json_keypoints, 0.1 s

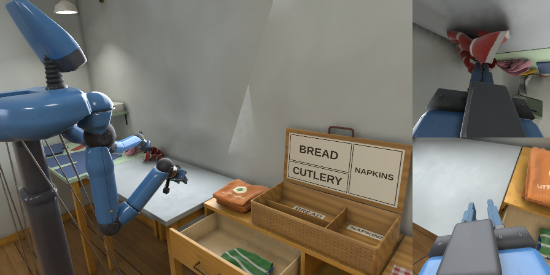R 480 -165 947, 67 38 -64, 49 -87 0, 29. L 762 599 893, 59 53 -62, -67 74 0, 7. Base. Camera -356 -1269 1547, 66 71 -27, 72 -69 -7
{"right": {"points": [399.6, -209.8, 1024.0, 467.3, -143.3, 946.5, 491.7, -186.3, 946.7]}, "left": {"points": [692.3, 536.1, 966.6, 753.6, 609.1, 892.5, 771.4, 589.3, 892.5]}, "base": [0.0, 0.0, 0.000]}

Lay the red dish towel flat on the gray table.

{"right": {"points": [399.8, -209.8, 1044.7, 467.5, -143.3, 967.2, 492.0, -186.3, 967.5]}, "left": {"points": [692.2, 536.2, 987.0, 753.7, 609.3, 913.1, 771.7, 589.2, 913.1]}}
